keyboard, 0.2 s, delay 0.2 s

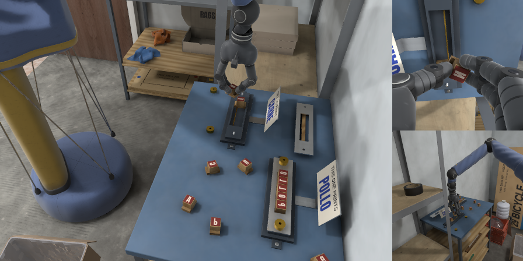R 119 648 865, -5 100 3, -94 -6 34, 13, tips 0 -19 176, 15 12 176, -15 22 179. Base. Camera 761, -1 70 71, 100 1 0

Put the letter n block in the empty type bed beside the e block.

> d15 f21 s6 q8 x13 thumb 0 -2 1
